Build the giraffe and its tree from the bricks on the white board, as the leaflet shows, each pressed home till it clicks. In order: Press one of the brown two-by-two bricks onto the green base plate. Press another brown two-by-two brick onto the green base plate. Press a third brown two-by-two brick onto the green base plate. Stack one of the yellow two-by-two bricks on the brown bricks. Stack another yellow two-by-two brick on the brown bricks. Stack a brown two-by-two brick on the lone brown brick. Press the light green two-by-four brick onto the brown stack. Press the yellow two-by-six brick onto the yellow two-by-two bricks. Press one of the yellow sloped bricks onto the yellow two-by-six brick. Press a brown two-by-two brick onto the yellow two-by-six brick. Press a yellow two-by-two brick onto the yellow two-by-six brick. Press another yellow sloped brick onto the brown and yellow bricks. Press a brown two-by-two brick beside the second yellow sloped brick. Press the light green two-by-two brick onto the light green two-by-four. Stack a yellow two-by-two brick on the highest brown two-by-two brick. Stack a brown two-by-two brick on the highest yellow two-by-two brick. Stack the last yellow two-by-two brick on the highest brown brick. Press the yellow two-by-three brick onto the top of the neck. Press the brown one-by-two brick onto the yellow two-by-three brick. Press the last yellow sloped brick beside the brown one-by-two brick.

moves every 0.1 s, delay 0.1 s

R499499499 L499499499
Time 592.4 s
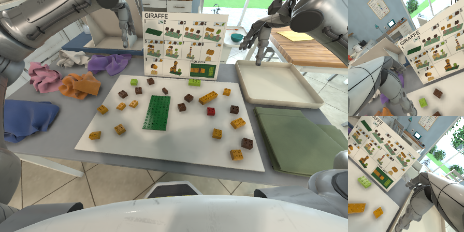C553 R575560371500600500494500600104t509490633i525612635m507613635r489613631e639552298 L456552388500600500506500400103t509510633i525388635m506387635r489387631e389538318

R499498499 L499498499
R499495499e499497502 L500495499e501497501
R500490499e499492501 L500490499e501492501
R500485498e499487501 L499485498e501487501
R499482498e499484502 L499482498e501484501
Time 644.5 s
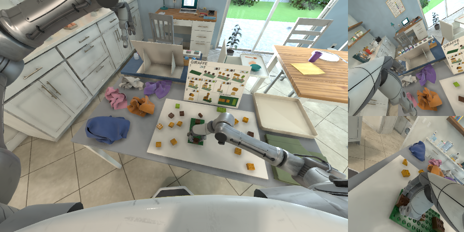C553 R535672333500600501402499521026t515528634i526569635m506570635r489546560e624616271 L456552389500600500506500400103t509510633i525388635m506387635r489387631e389538318

Rt502530490i498486496m500487495
Rt502530490
Rt502530490
Rt500515496i499493498m499493498
R500505499t500499500i499500500m499500500
R500503499i500501500
R500501499m500501500
R500499499t500501500i500502500m500501500
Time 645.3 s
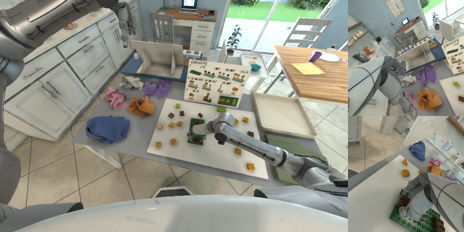C553 R534672333500600500402500521029t514525634i526570635m506571635r489546560e624616271 L456552389500600500506500400103t509510633i525388635m506387635r489387631e389538318

R500498499t500500499i500502500m500501500
R499493499t499496500i500506500m500505500r500500501
R497485499500501500500t499492500i500509500m500511500r500498505
R491480499500506500500i500509500r500499506e493505500
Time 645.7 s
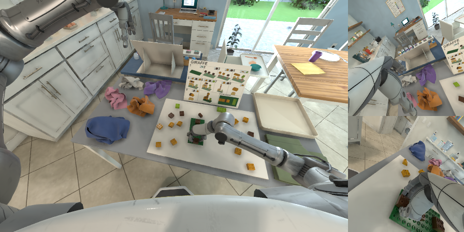C553 R534671332500600500402500521032t514524633i526573635m506573635r489546560e624615271 L456552388500600500506500400103t509510633i525388635m506387635r489387631e389538318

R481480498500513500500t499497500m500506500r500499506
R469483497500520500500r500499506
R459488497500525499500t500501500r500499505
R453495497500529499500
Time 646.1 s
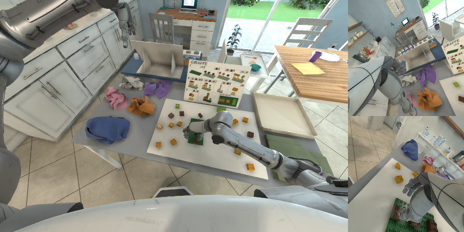C553 R527664332499600500407500537047t513518634i526582635m507582635r489544567e618622269 L456552388500600500506500400103t509510633i525388635m506387635r489387631e389538318

R450501498501531500500
R455506497501529500500t500501500r500500501
R464507497501523499500
R475509497501515499500
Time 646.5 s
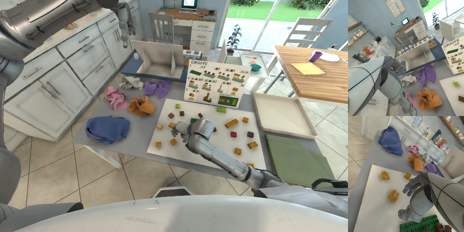C553 R508664332499600499431500573047t513519634i526582635m507582635r489544571e591639263 L456552388500600500506500400103t509510633i525388635m506387635r489387631e389538318

R486510498501508500500
R495509498501504500500
R499506499
hold
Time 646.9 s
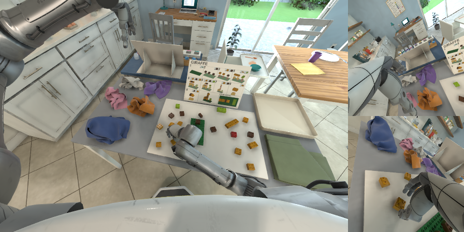C553 R501667331500600499443500582046t514520634i526582635m507582635r489544571e580643258 L456552388500600500506500400103t509510633i525388635m506387635r489387631e390538318

hold
hold
R501500499
hold
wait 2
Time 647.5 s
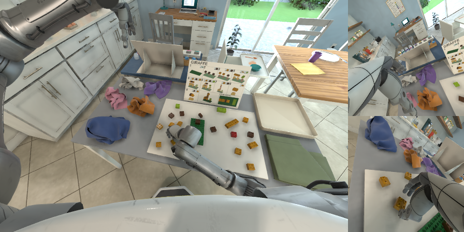C553 R501668331500600500444500583046t514520634i526582635m507582635r489544571e580643258 L456552388500600500506500400103t509510633i525388635m506387635r489387631e389538318

R500506499t500503500i500497500m500497500
R501511499t501506500i500494500m500494500
R501511499t501509500i500491500m500491500
R501508499t502510500i500489500m500489500
